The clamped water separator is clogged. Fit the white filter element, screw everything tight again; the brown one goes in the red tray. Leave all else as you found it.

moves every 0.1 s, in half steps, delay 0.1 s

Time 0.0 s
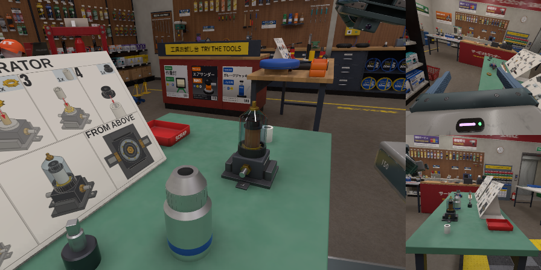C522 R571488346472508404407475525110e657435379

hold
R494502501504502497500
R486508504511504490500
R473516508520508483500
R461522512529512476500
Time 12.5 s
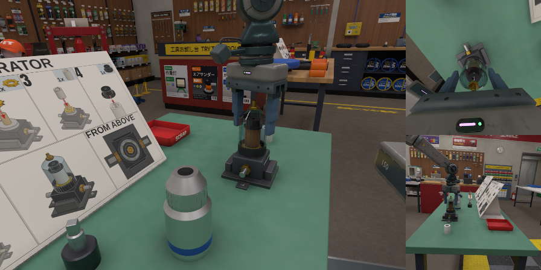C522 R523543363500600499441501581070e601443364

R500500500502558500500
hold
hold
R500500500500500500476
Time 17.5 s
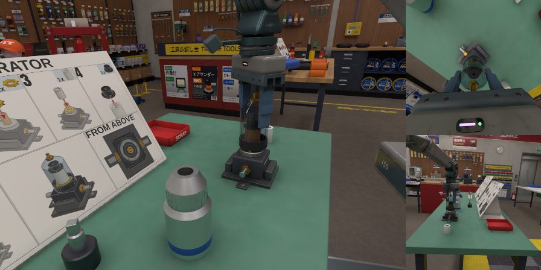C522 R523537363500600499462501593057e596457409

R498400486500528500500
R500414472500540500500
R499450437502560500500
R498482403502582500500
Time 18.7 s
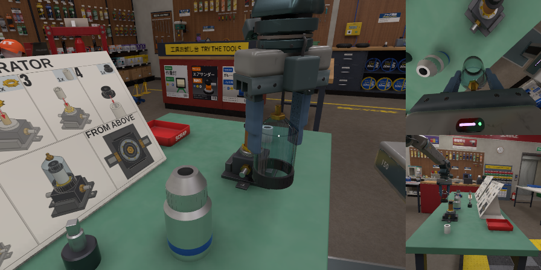C522 R524537323500600500597500526057e590449375

R500590502500572502500
R500562502500548502500
R502540502500524500500
R502528500
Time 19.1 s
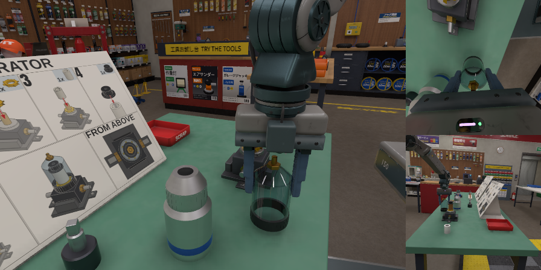C522 R524554323500600500598500480057e585452371

R500514502
hold
R500504500500500500500
hold
hold
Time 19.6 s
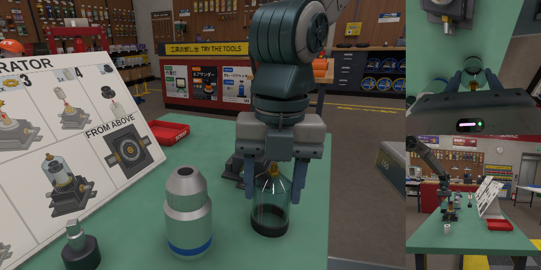C522 R524556323500600499598500478057e584453370

R500500500
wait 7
R500500500500500500521
hold
hold
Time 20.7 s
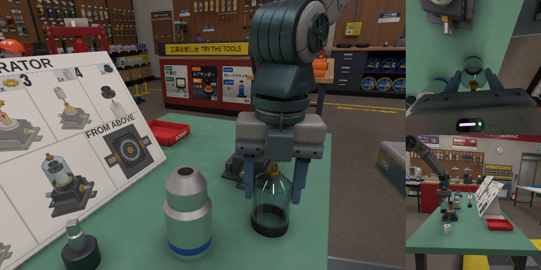C522 R524556323500600500598500478071e584453370

hold
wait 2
R500480500
R500458500500508500500
R498440500500544500500
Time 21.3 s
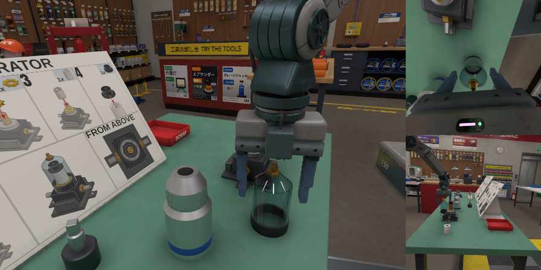C522 R524554323500600500598500478078e585453370

R498438502500582500500
R499444506500608500500
R502452512502616500500
R501460518502618500500
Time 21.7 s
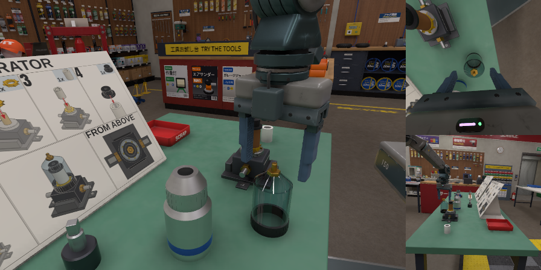C522 R524542324500600499570499428078e591448367

R501466522500618502472
R502470528500620502500
R501474532500620500500
R499478535500620500500
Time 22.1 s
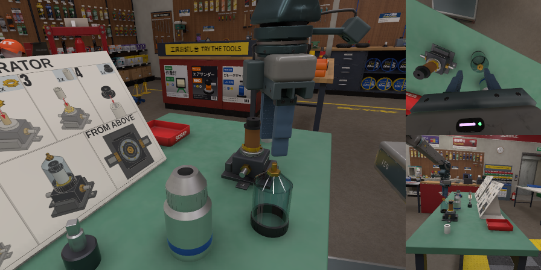C522 R524535329500600500494499400050e598444364

R499482538502618500500
R502486544502618500500
R501490546500618500500
R502494552500620502500
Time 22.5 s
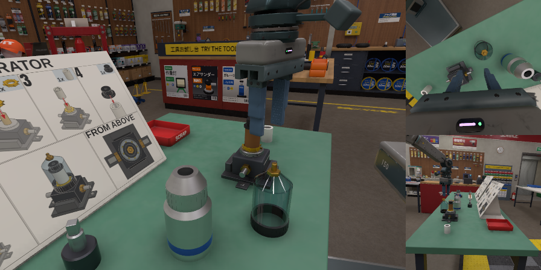C522 R524532337501600500422500437050e601443362

R502494554502620502500
R500498555502618500500
R500498555500618500500
R500500555500618502500
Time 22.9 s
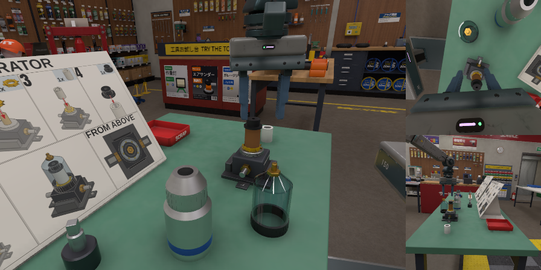C522 R523531348500600500401501516050e604441362

R501500552502618502500
R501502550502618500500
R501504546502612500500e499500506
R501506536500592500500
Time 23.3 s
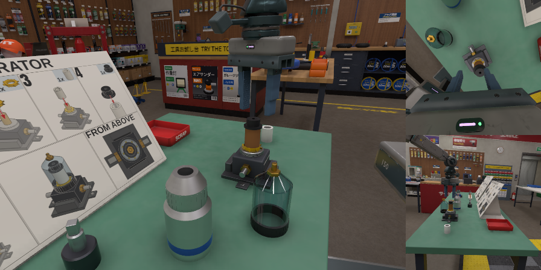C522 R523531358500600500445500583050e605441362

R499508524500566500500
R499506510500536500500
hold
hold
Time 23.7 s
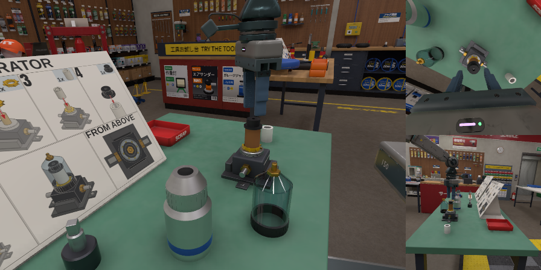C522 R523533362500600499482501598050e604441363

hold
hold
R502514502500500502497
R502528502500500502497
R500536502
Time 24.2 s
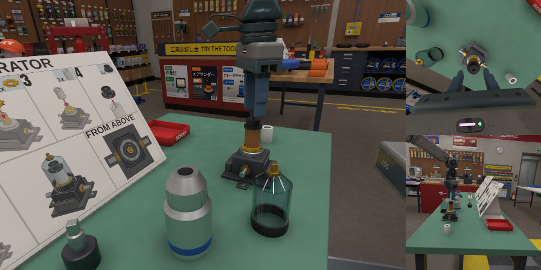C522 R523534363499600499482500598047e605441363

R498532500
R500520502
hold
hold
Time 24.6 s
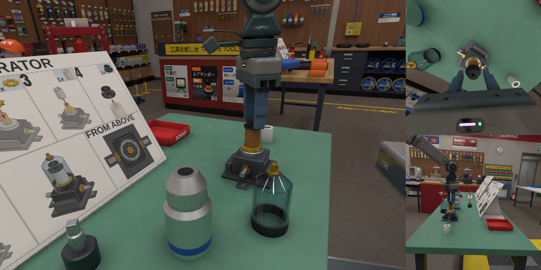C522 R523540363499600499482500598047e603442363

R500500500500500500467
hold
hold
hold
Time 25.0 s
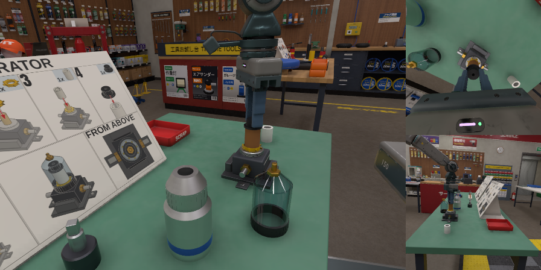C522 R523540363499600499482501598026e602442363

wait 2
R500500500500456500500
R500500500500410500500
R500500500500386500500
R500500500500384500500
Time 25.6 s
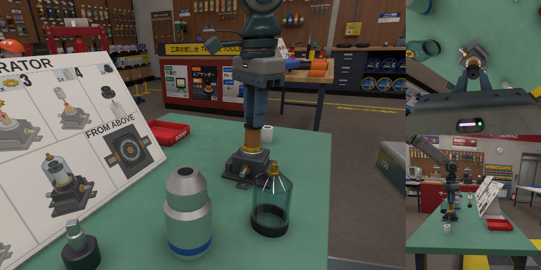C522 R523540363499600499455500589026e602442364

R500500500500384500500
R502500500500384500500
R502500500500384500500
R502500500500384500500
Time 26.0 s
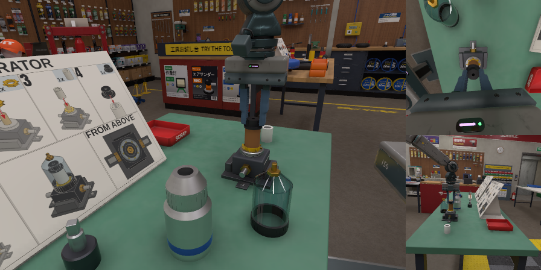C522 R523540363499600499404499529026e603442367

R502500500500384500500
R504500499500384500500
R504500499500384500500
R504500499500384498500
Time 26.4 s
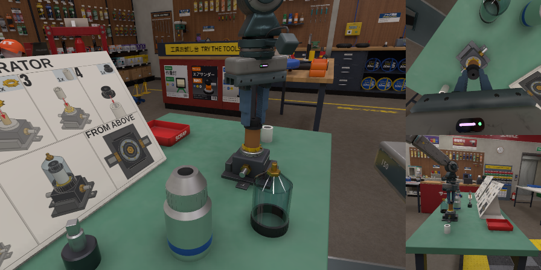C522 R523540363499600499413499451026e603442370

R504502499500384498500
R506502499502384498500
R506502501502384498500e499502524
R506502501502384498500
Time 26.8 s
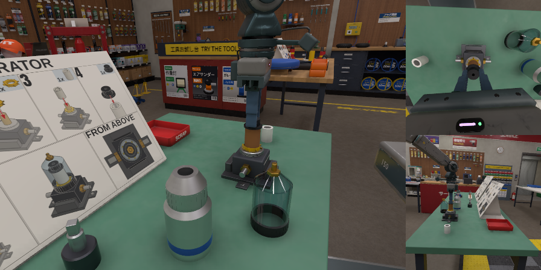C522 R523539363498600499476499403026e602442373

R506502501502386498500
R506502501502386498500
R506502501502384498500
R506502501502384498500
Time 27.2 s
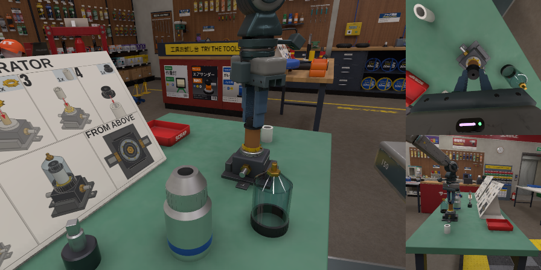C522 R523539362498600499553500415026e602443378

R507502503502384498500
R505502503502384498500
R505502503502384498500
R505504503502384498500
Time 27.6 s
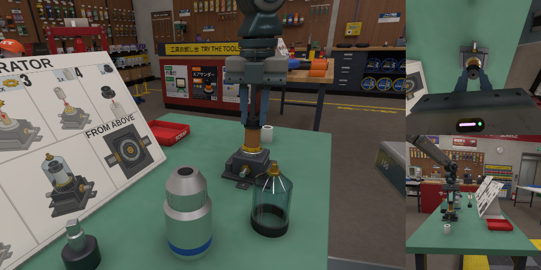C522 R523539362499600499598501480026e602444382

R505504503500384498500e495510535
R505504503500384498500
R505504503502384498500
R503504504502386498500
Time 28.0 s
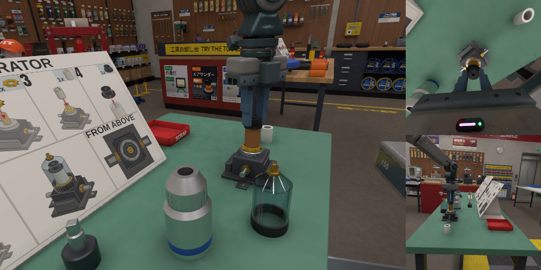C522 R523539362499600499582502557026e601445388

R502504502502386498500
R502504502502384498500e490522546
R502506502500384498500
R502506502500392498500e483536563
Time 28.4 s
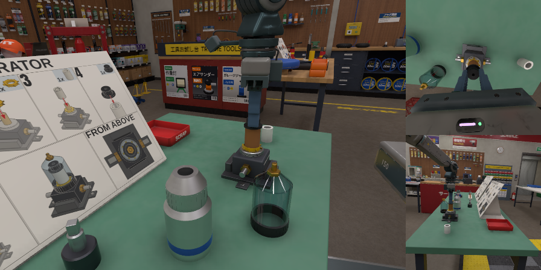C522 R523539363499600500516501599026e600448395

R502506502500430498500
R502506502500470500500e492518527
hold
hold
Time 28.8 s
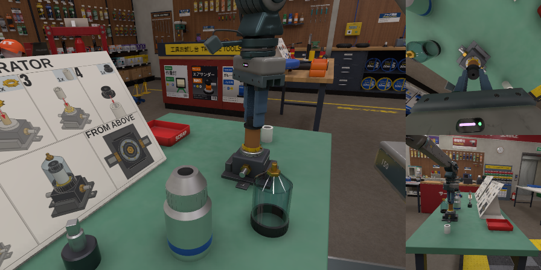C522 R523539363499600499464500593026e598453404

hold
R500500500500500500500
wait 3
R500500500500500500517
hold
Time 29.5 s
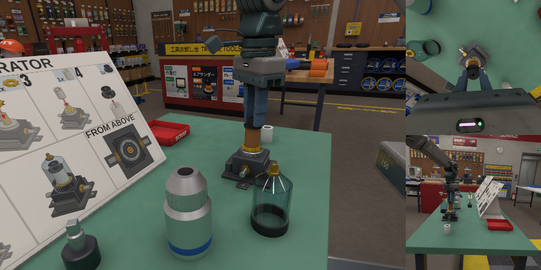C522 R523539363498600499464500593025e598453405

hold
hold
R500500500500518500500
R502504500500560498500
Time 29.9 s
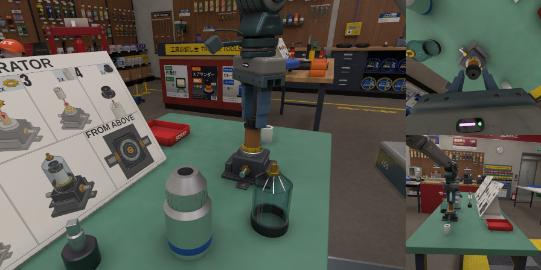C522 R523539363498600499464500593042e598453405

R502504500500598500500
R502502500500614500500
R500500500500616500500
R500500500500616500500
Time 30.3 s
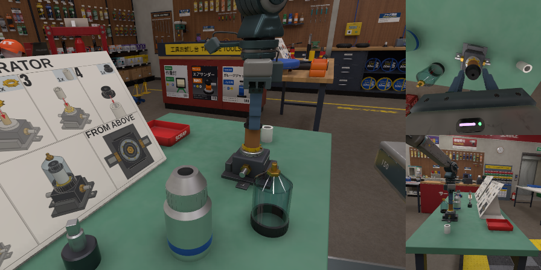C522 R524540363499600499529501596042e599450398

R500498500500616500500
R500498500500616502500
R500500502500616500500
R500500500500614500500
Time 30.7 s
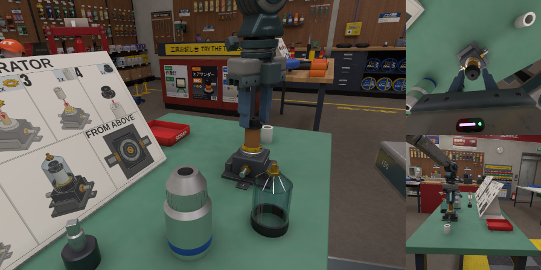C522 R524540363499600499589502545042e601446390

R500498500500614500500
R500498500500616500500
R500500500500616500500
R500500500500616500500
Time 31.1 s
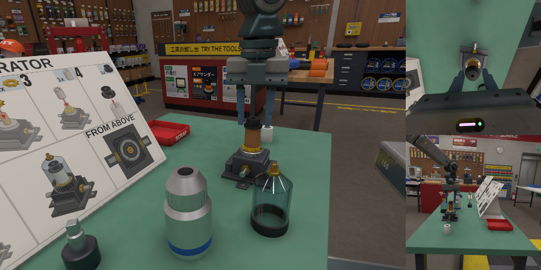C522 R523540363499600499594501466042e602444383

R500500500500616500500
R500498500500616500500
R500500500500616500500
R500500500500616500500
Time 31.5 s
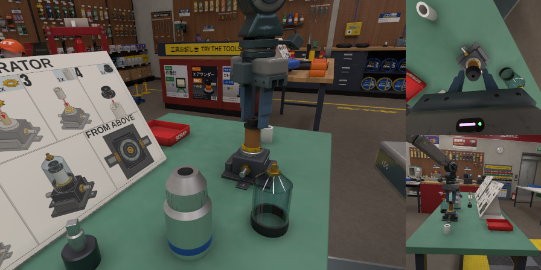C522 R523540363499600499541500409042e602443378

R500500500500616500500
R500498500500616500500
R500500500500616500500
R500500500500614500500e501498490
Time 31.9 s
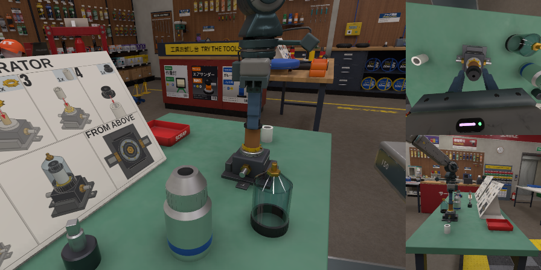C522 R523540363499600499461499408042e602442374

R500500500500614500500
R500498502500616500500
R500500500500616500500
R500500500500616502500
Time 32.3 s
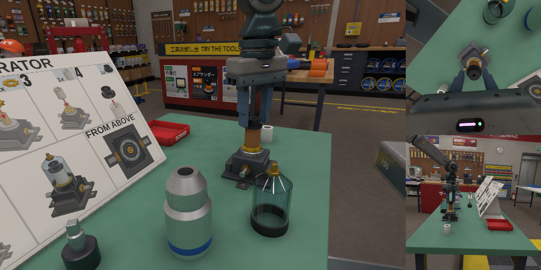C522 R523540363499600499407499464042e602442371

R500500500500616502500
R500498500500616500500
R500500500500616500500
R500500500500616500500
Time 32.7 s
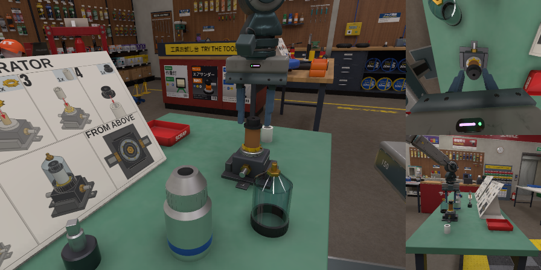C522 R523539363499600499410499543042e603442367

R500500500500616500500
R500500500500616500500
R500500500500600500500
R500500500500558500500
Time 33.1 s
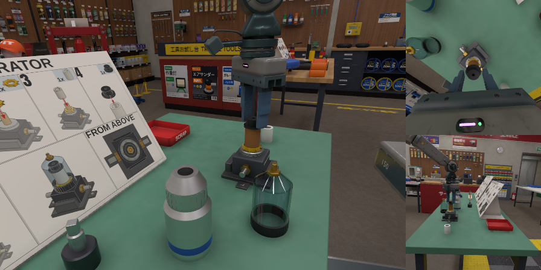C522 R523540363499600499468500595042e603442364

hold
R500500502
R500500500500498500471
hold
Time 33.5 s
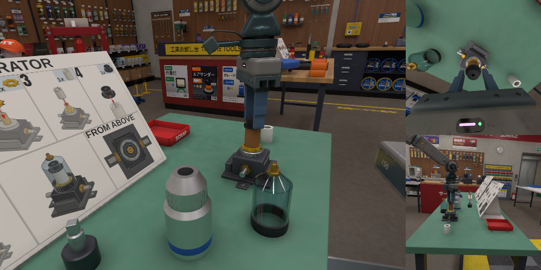C522 R523540363499600499484501599042e602442363

R500500500500500500500
hold
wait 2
R500500500500454500500
R500500500500410500500
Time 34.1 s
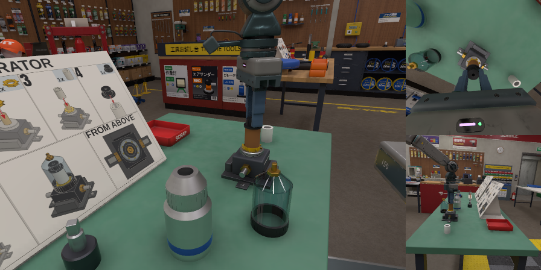C522 R523540363499600499484501599024e603442363

R500500500500386500500
R500500500500384500500
R500500500500384500500
R502500500500384500500e501500522
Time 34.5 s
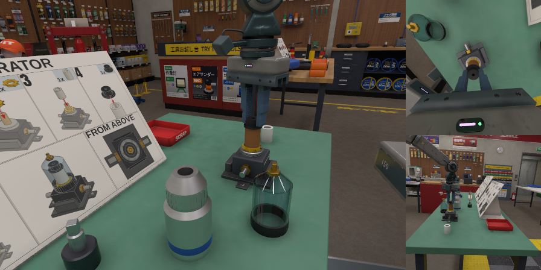C522 R523540363499600499424500565024e602442366

R502500500500384500500
R502500500500384500500
R502500500500384500500
R502500500500384500500
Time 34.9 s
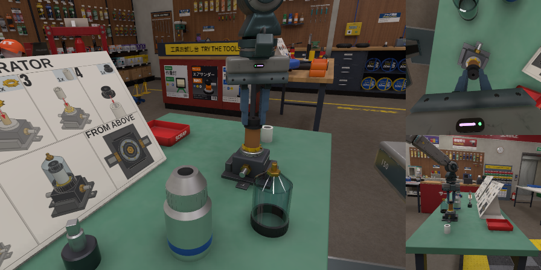C522 R523539363499600500401499490024e602442369

R504500499500384500500
R504500499500384500500
R504500499500384498500
R504500499502382498500
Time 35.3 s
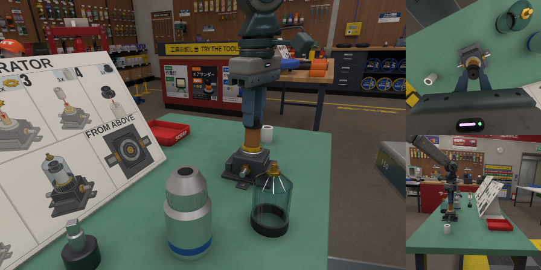C522 R523539363499600499439499421024e602442373

R504500499502382498500
R504500501502384498500e499504524
R504500501502384498500
R504500501502384500500
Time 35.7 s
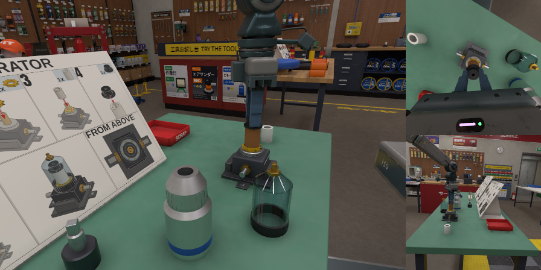C522 R523539363499600499516499401024e602443376

R504502501502384500500
R505502503502384500500
R505502503502384500500
R505502503502384500500
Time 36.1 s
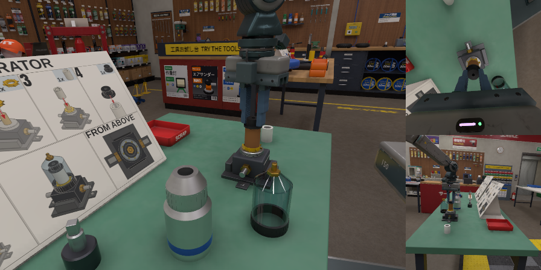C522 R523539362499600499582500443024e602444381

R503502504502384500500e496508531
R503502504502384500500
R503502504502384500500
R503502504502384500500
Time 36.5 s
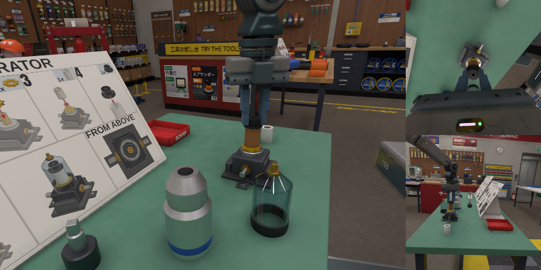C522 R523539362499600499598501521024e601445387

R501502504502384500500
R501502504502384500500
R501502504502384498500e488522546
R500502502502384498500
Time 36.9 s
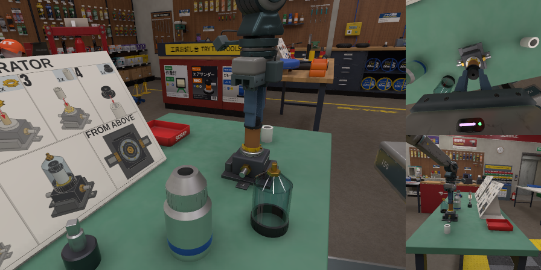C522 R523539362499600499552502585024e600447393

R500504502502384500500
R500504502500392500500e485532551
R498504502500428500500
hold
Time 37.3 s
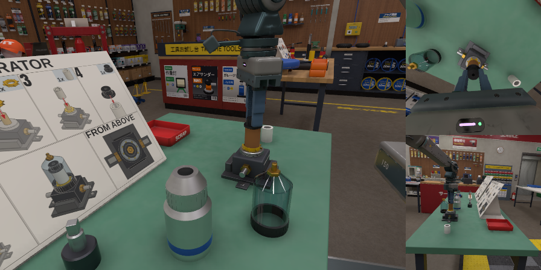C522 R523539363499600499476501597024e598453403

hold
hold
R500500500500500500500
hold
hold
